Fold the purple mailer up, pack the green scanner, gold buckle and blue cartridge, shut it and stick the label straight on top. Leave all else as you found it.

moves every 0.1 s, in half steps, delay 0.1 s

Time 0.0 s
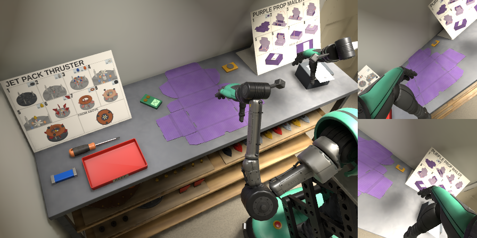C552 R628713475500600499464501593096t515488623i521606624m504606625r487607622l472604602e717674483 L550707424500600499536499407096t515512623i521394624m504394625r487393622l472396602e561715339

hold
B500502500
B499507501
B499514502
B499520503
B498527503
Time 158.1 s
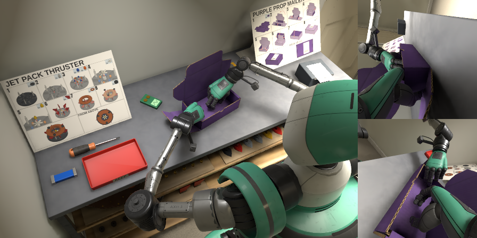C552 R543754467491599511420499440032t514522624i523567624m506571625r490540566l479539559e637713440 L512754449469573561412503452001t513462624i522446625m506446625r490457556l478458551e476716332

Ri501511503 Lt500501500i499497500m500498500
Ri501512503 Lt501505500i500494500m500493500r500501501l500501501
Ri501513502 Lt502511500i501488500m500489499r500500503l500500503
Rt503500500i501513502 L496494506t503513501i502491501m500491500r500501504l501502505
Ri501514502 L496458504t503512501i502494501r500504505l500501503
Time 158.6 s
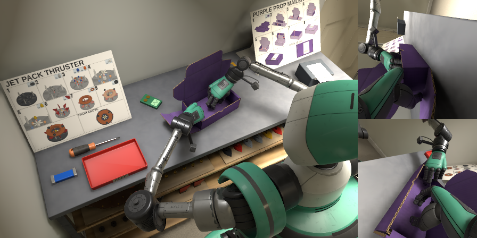C552 R543754467491599511420499440031t514523625i523568625m506571625r490540566l479539559e637713440 L512754449469573561412503452019t514470624i522435625m506435625r490457559l478459554e476716332

Rt503499500i501514502 L496418502t502509500i501497500m500498500r500502505l501502503
Ri501515502 L492398498500502494500t500501500i501499500m500498500r500501505l501501503
L482406490496504484500t499498500
Rt503498500i501516502 L462440474492508468500l500500502
L444476460492510456500r500500501
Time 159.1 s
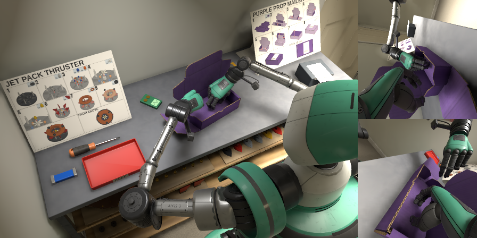C552 R543754467491599510420499440031t515524624i523569625m506571625r490540566l479539559e637713440 L509732445480578560412512455027t515475624i524433626m506433625r490460565l479461559e472708329

Ri502516502 L434496454492510448500l500500501
Ri502517503 L432502456490512446500
Rt503498501 L432506456490512446500
Rt502498501i502518503 L434510456492512446500
L432524454492512448500e508518490
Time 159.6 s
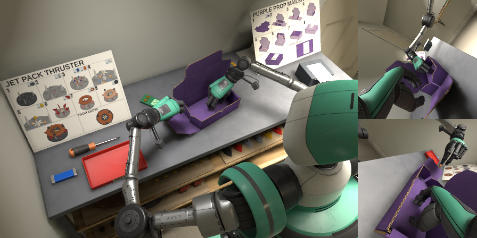C552 R543754467490599510420498440033t517522625i523569626m506571625r490540566l479539559e637713440 L494731431526581553423550461027t515474624i524433626m506433625r490460566l479461560e472708317

Ri502519502 L434546458492512452500e510524502
Rt500499500 L450576470494508468500
Rt499499499i502520501 L470594484496502486500
L486566496
Rt498500500 L494528502
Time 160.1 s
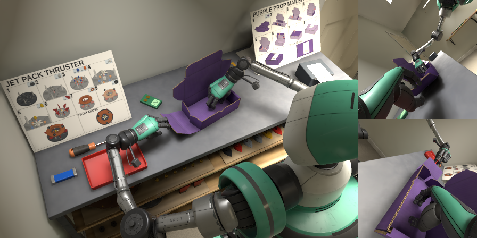C552 R543754467490599510420498440034t517521624i524569625m506571625r490540566l479539559e637712440 L485746423547573549435567463027t515474624i524433626m506433625r490460566l479461560e475715319

Rt499501500i502521501 L496508502498500500500
Rt499501500
L500504508
R500530500t499501500 L520502526500502498500
R498526500i502521501 L540496544502504496500
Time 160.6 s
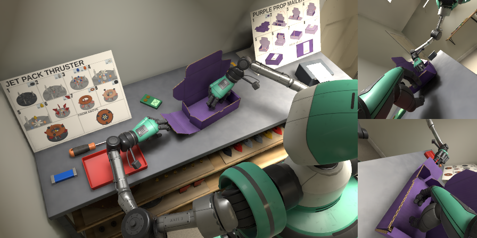C552 R544754467491599510420499440034t515522624i523571625m506571625r490540566l479539559e637712440 L487746425548573549435567463026t515474624i524433626m506433625r490460566l479461560e475716320

R498524500 L546480548508504488500
L546466542512502484500m500499501
R498524500 L548466542508502486500e516526524
L554472544504502492500
L558484546
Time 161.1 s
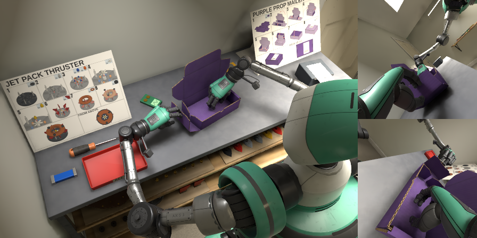C552 R544754467491599510420499440034t515522624i524572625m506571625r490540566l479539559e637712440 L501738436556564552441575470027t515474624i524433626m506433625r490460566l479461560e479723328

L558494548500498502500
L558506546494498508500
Ri503519501 L554512542488496516500e496488528
L540514532478494528500
L526514520470492540500i500498500
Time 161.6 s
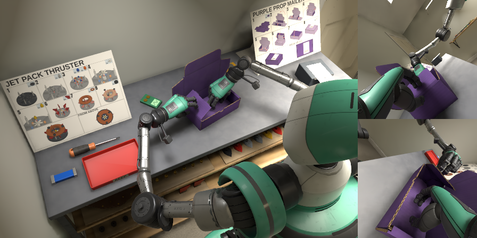C552 R544754467491599510420499440034t515522624i524572625m506571625r490540566l479539559e637712440 L515739447546575547433564462026t515474624i524435625m506433626r490460566l479461560e479721336

L516516514466492546500
Ri502519502 L514522512466492546500i500498501
L512530510466492546500t501497500i500498501
L510538508466492544500t501496499i500501500m500502499
Ri502519501 L502548504472492536500t502491499i499504499m500504499r500500498l500500498
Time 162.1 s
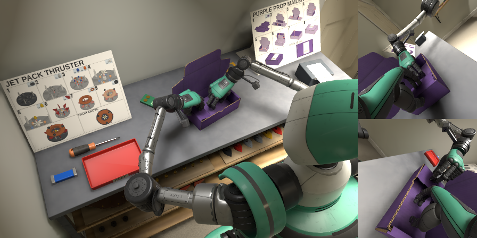C552 R544754467491599510420499440034t515522624i524571626m506571625r490540566l479539559e637712440 L518745448506597522419518444030t514477624i524432626m506433625r490460566l479461560e475708346

L496552500482494524500r500500497
L494536498490498512500t501491498i500504499m500503499l501499498
L492514498t501491498i500504499m500504499r500499498l501499498
Lt500491498i500505499m500504499
Lt500491498m500505499l500500499
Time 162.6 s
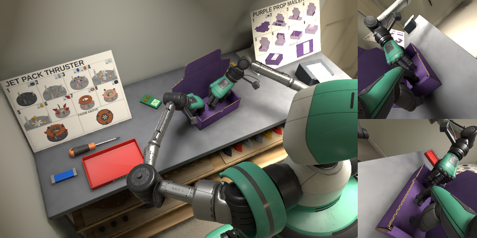C552 R544754467491599510420499440034t515522624i524572626m506571625r490540566l479539559e637712440 L517751447494599513419503441020t515471624i524435625m506436625r490459562l479460556e476707349

L496504502t501490498i499506499r500500499
Ri502518500 Lt501489497i499507498m500506498
Lt501491498i499505499m500505499
L494504502498500502500t500497499i500502499m500502499
L494502500496500506500t500501500i500499500m500499500r500500501
Lt500502500i500498500m500499500
Ri502515501 L496502502t500502500i500498500m500498500
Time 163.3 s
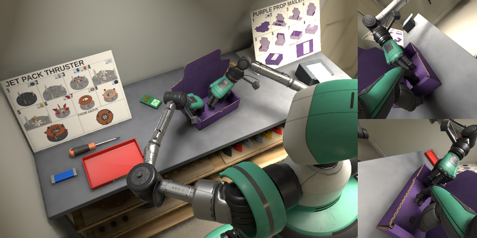C552 R543754467491599510420499440036t515522624i524575625m506571625r490540566l479539559e637712440 L516751447492599512419500441024t515473624i523434625m507435625r490459562l479460556e476707350

hold
Ri502511502
Ri502510502 Lt500498500
Ri502509502
Ri502508501 L498504504
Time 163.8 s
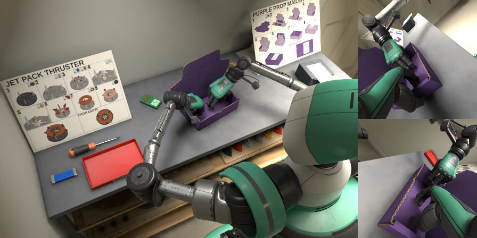C552 R543754467491599510420498440036t515522624i524576626m506571625r490540566l479539559e637712440 L516751447492599512419500441027t514475624i523432625m507433625r490459563l479460556e476707350

Ri502508501 L496506506t501497499
Ri501507501 Lt501496499
Ri501506501
Ri501505501 Lt500496499i500501500m499501500
hold
Ri502504501 Lt501492498i500503499m500503499r500500503l500501503
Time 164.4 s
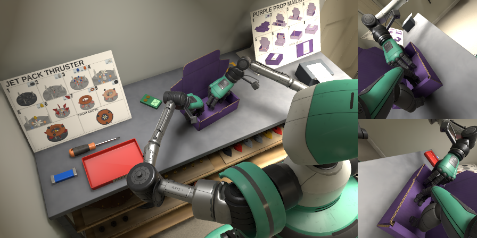C552 R543754467490599510420498440035t515522624i524574626m506571625r490540566l479539559e637712440 L516751447492599512419500441027t515475624i524432625m506433625r490459563l479460556e476707350

Lt502477493i499510497m500510496r500500501l500500501
Ri502504501 L496502502t504464486i498517495m499517493r499499498l500499498
Ri501503500 Lt504462483i498516495m499516493
Lt504462482i498515495r500500497
Lm500515493r500499497l501499498
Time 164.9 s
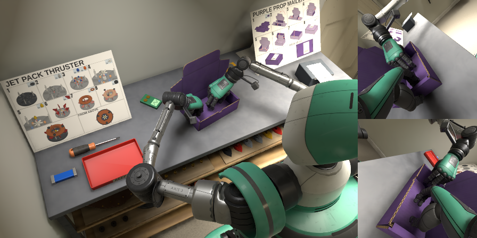C552 R543754467491599510420499440035t515522624i524573625m506571625r490540566l479539559e637713440 L515751447492599512419500441016t515469623i523439624m506439623r490459561l478460555e476707349

Ri501503501 Lm500515494l501499498
Ri501502501 Lm499513495r500499497l500499498
hold
Li499509496m499509495r500500498l500500498
Ri501502502 Lt504465483i499508497
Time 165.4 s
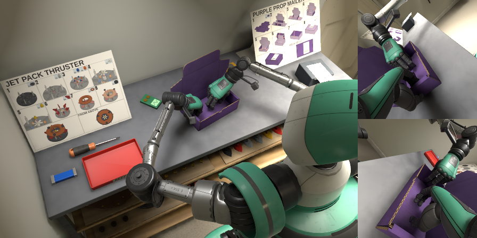C552 R543754467491599510420499440035t515522624i524573625m506571625r490540566l479539559e637713440 L514751447491599511419499441009t515467623i523443622m505444622r490457557l478458552e476707349

Lr500500499
Ri501501501 Lm500508496
hold
hold
Ri501504501 Lt503467483i498509496
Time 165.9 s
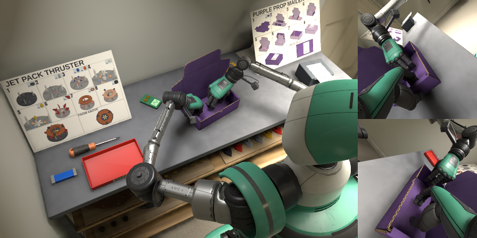C552 R543754467491599510420499440033t515522624i523570625m506571625r490540566l479539559e637713440 L515751447491599511419499441007t515465622i523443623m505443622r490456556l478458551e476707350

Ri501505502
Lt503468484
Ri502506502 L500506506500500496500t502474488i500506498m500506498
L498512506504500492500t501478491i500503499m500504499
Ri502507501 L496520506504500492500t500480492i500502499m501502499
Ri502507501 L496528506502500492500t500482493i500501500m501501499
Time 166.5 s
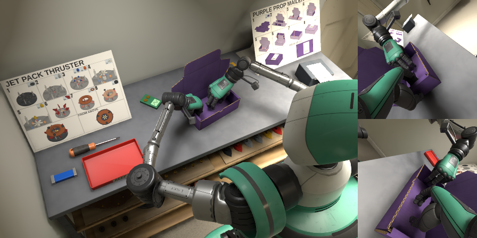C552 R543754467491599511420499440033t515522624i523570626m506571625r490540566l479539559e637712440 L515751447493599514418503442008t515466623i523443623m506443623r490456556l478458551e476708349

Ri502507501 L496530506t502483494m500502499e500506494
Ri502507501 L496530504t502483494m500501499
L496530504498500496500t501484494
Ri503508501 Lt501484495i499500500
hold
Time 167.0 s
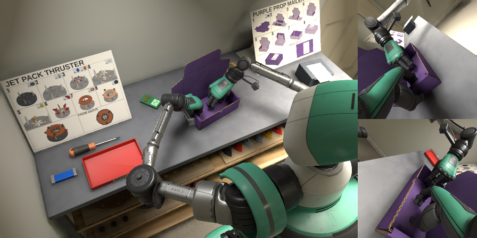C552 R543754467491599511420499440033t515522624i523570625m506571625r490540566l479539559e637713440 L515752447494599516418504443009t516468623i522443623m506444622r490456555l478458551e476707349

Lt501485496i500499500m500500501
Ri503508502 Lt500490497i501497500m500498501
L494532502t500493498i501496501m500496501
Ri503508502 Lt500495499i501495501m500496501
L494532502t500496499i500496501m500496501
Lt499496499
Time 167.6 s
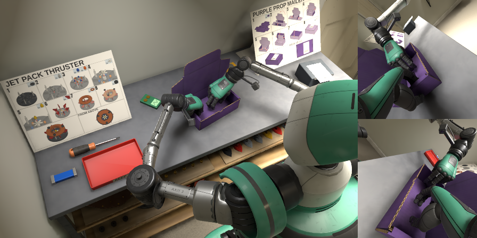C552 R543754467490599511420499440034t515522624i524571625m506571625r490540566l479539559e637712440 L516752448494599516418505443017t516470624i523438624m506439623r490456554l478458551e476707349

Lt499496500i500498501m500498501r500501502l500500501
Lt499497500r500501503
Lr500501504l501501502
Lm500499500r500501505l501501502
Ri503508501 Lt500497499
Lr500501505l501500502
Ri503509502
Lt500496499i500501500m500501500r500501506
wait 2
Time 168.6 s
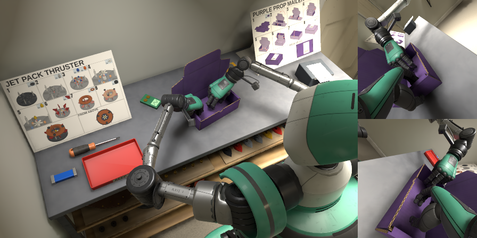C552 R543754467491599511420499440034t515522624i524571626m506571625r490540566l479539559e637712440 L516752448495598517418505443019t516471624i523436625m506438624r490457555l479459554e476707348

hold
hold
hold
hold
hold
Ri503509501
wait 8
Ri504509501
hold
hold
hold
hold
hold
hold
Ri503509502
hold
hold
hold
Ri502509501
hold
hold
L492526500490498500500l501500501
L490522498490498502500t500499500i500498500m500498501r500501505l500500502
L492522500492498500500t500502500i501497500m500496501r500502510l500500503
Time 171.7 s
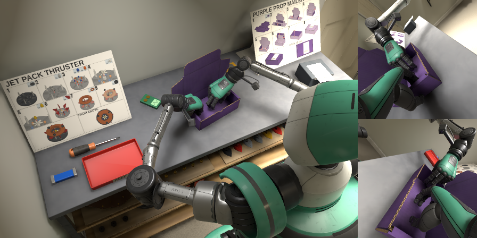C552 R543754467491599511420499440034t515522624i523571625m506571625r490540566l479539559e637713440 L515752448493599515418503442018t515470624i523436625m506438624r490457555l479459555e476707349

Ri503509502 Lt500504501i501497501m500495501r500501507l500500503
Li500498500r500502508
Li500499500r500501508
Lt500496500i500504500m500503500r500501510l501501502
Lt500493500m500505500r500501509
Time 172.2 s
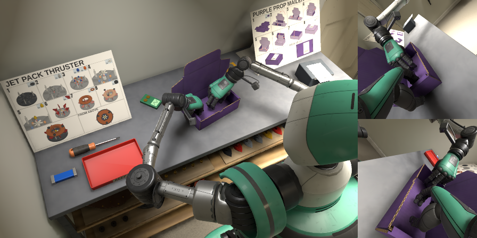C552 R543754467491599511420499440034t515522624i524571625m506571625r490540566l479539559e637712440 L515751447493599515419503442025t515473625i524434625m506433625r490460559l479460558e476707349

Li500505500m500505500r500500508
Lt500495500i500506500m500505500
Lt500500499i500506500m500505500
Li500506500m500506500
Li500506500m500506500
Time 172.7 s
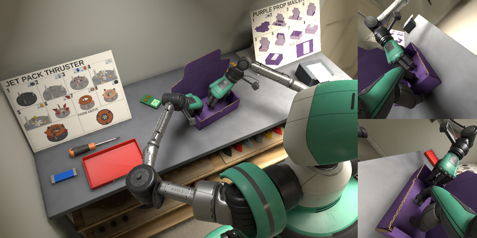C552 R543754467491599511420499440034t515522624i524571625m506571625r490540566l479539559e637712440 L515751447493599515419503442012t515469624i524443626m506442626r491460560l479461559e476707348

Ri503510501 Lm500506500
Lt500494499i499505498m500504498r499500506
Lt502478493i497512495m499510494r499499504l500500498
Lt504465484i495518491m498516490r500499502
Lt505461480i495520490m498518489r500498500l501500497
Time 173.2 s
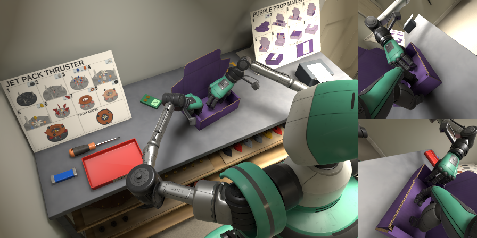C552 R543754467491599511420499440034t515522624i524572625m506571625r490540566l479539559e637712440 L515751448493599515419503442007t515468624i522446625m508446625r490459559l478461558e476707349

Lt505461480i497521490m497518489r500499499
Ri503509502 Lm497515491r500500499l501499498
Ll500500498
Lr500501499l500500498
hold
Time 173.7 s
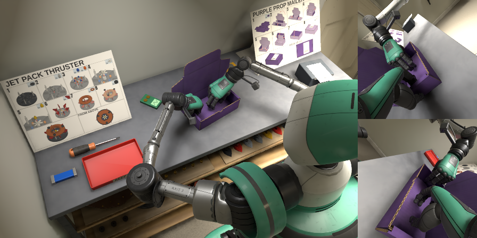C552 R543754467491599511420499440034t515522624i524571625m506571625r490540566l479539559e637712440 L515751447492599514419502442003t515466623i522449624m506448624r490456557l479460555e476707349

Lt504465483i497516492m499514492l500499498
L494526500500500494500t503470487i498514494m499512494r500501499l500499498
L492528500502500492500t503474489i497511495m499510495l500499498
Lt502476491i496509496m500508496l500499498
Lt502478492m501507496
Lt502480493i499508496
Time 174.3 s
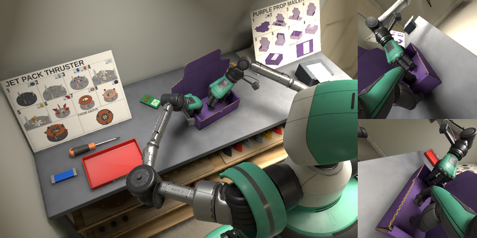C552 R543754467491599511420499440034t515522624i524571626m506571625r490540566l479539559e637712440 L515751447495599515418505443004t515467624i523449625m505448624r490456556l478459552e476707348

Lt502481494m500506497
L492528500i499507497
Lt501484495i498506498m499504498
L492530500t501487497i498504499m500503499
L492532500t501489497i499503499m500502499
